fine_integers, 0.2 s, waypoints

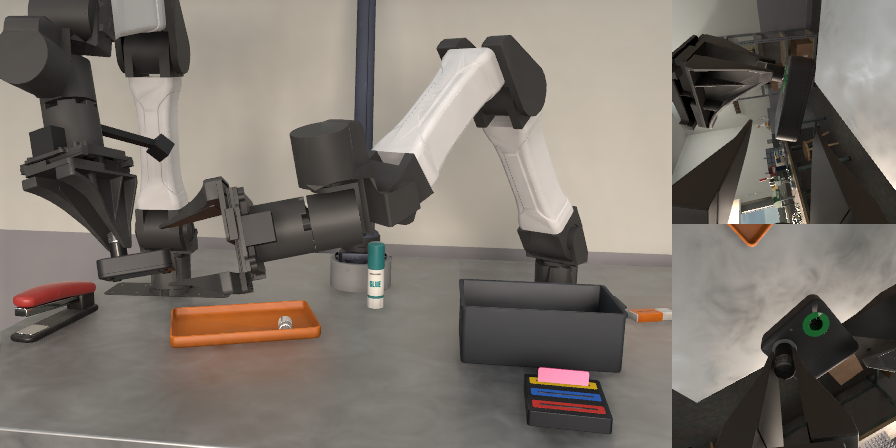R 372 -254 150, 28 23 -93, 22 93 29, 17. L 408 -178 144, 13 -97 -18, 26 21 -94, 58. Camera 1088 43 309, -98 -8 -19, -8 100 0
37210,-25376,15032,3856,28360,3866,1681,40828,-17799,14438,1730,22198,-18106,5800

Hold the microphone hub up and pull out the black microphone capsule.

37211,-25372,15030,3853,28361,3866,681,41104,-18648,14192,1788,22190,-18116,5800
